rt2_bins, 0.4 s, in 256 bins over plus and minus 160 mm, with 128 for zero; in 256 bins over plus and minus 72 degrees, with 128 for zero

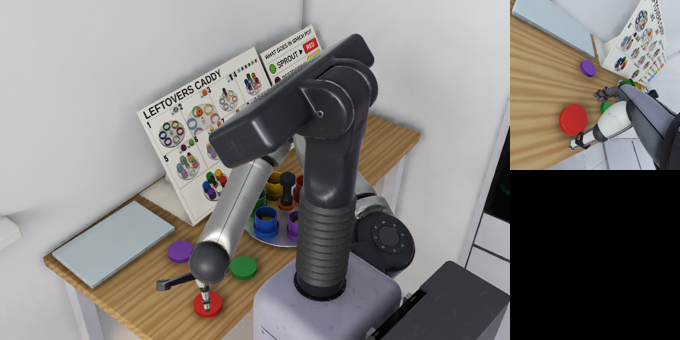R 364 -47 58, 0 0 -100, 78 -63 0, 81, tips 12 -8 104, 20 86 105, 5 87 106, -8 34 55. Base. Camera -259 413 950, 57 -55 -61, -69 -72 0

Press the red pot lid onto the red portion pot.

0 124 132 103 128 128 128 36 128 134 129 128 122 128 128 123 128 128 128 128 128 128 128
